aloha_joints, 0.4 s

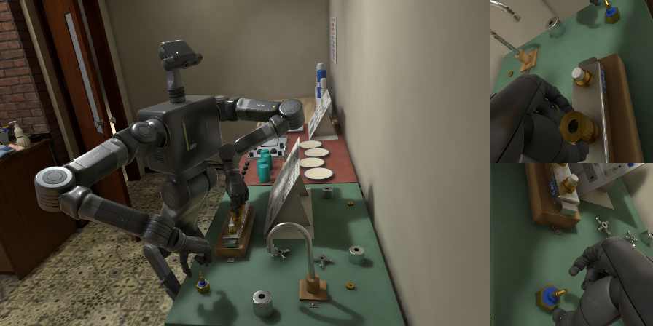R joints 45 85 -71 109 116 -50 -74, 313 -340 86, 0 0 -100, 19 98 0, 31, tips 15 15 124, 15 78 125, 6 43 74, -10 40 66, -21 39 60. L joints 88 12 -121 137 -155 74 -80, 235 -36 109, 0 0 -100, -75 67 0, 25, tips 15 -20 124, 14 -74 126, 7 -45 63, -10 -43 56, -22 -42 50. Torso joints 374. Base. Camera 979 -911 747, -57 74 -36, 81 57 -11
[1.530, 0.210, -2.112, 2.390, -2.699, 1.290, -1.390, 0.26, 0.015, -0.020, 0.124, 0.014, -0.074, 0.126, 0.007, -0.045, 0.063, -0.010, -0.043, 0.056, -0.022, -0.042, 0.050, 0.788, 1.476, -1.238, 1.896, 2.028, -0.873, -1.299, 0.32, 0.015, 0.015, 0.124, 0.015, 0.078, 0.125, 0.006, 0.043, 0.074, -0.010, 0.040, 0.066, -0.021, 0.039, 0.060, 0.374, 0.000, 0.000, 0.000]

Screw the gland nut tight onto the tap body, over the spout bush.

[1.312, -0.037, -1.934, 2.238, -2.400, 1.974, -0.712, 0.34, 0.016, -0.015, 0.124, 0.015, -0.080, 0.125, 0.007, -0.045, 0.069, -0.010, -0.042, 0.059, -0.022, -0.041, 0.053, 0.789, 1.477, -1.238, 1.898, 2.027, -0.874, -1.296, 0.32, 0.015, 0.015, 0.124, 0.014, 0.079, 0.125, 0.006, 0.043, 0.074, -0.010, 0.040, 0.066, -0.021, 0.039, 0.060, 0.373, 0.000, 0.000, 0.000]
